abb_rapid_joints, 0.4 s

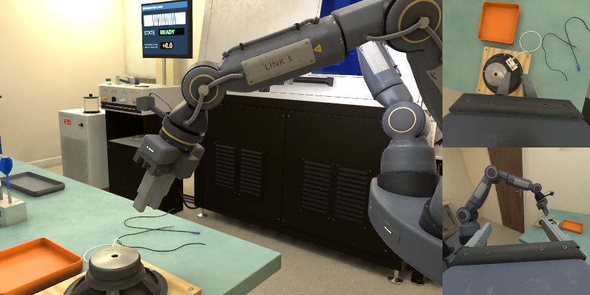R joints 32 25 21 90 54 92 65, 453 -157 333, -6 100 -7, 100 6 1, 110. L joints 4 40 -5 68 -11 44 -36, 672 299 148, 44 -6 -90, -47 -86 -17, 25. Torso joints 466. Camera 509 939 389, 6 -97 -22, -100 -6 1
T_ROB_R: MoveAbsJ [31.9,24.7,20.8,90.0,53.7,91.7,64.6], vmax, fine, tool0;
T_ROB_R: g_MoveTo 110.0;
T_ROB_L: MoveAbsJ [3.5,40.2,-5.4,67.8,-11.1,44.3,-36.4], vmax, fine, tool0;
T_ROB_L: g_MoveTo 25.0;
Set_torso [465.9];

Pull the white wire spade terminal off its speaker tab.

T_ROB_L: MoveAbsJ [4.6,53.5,0.0,45.9,-16.9,61.2,-62.1], vmax, fine, tool0;
T_ROB_L: g_MoveTo 17.0;
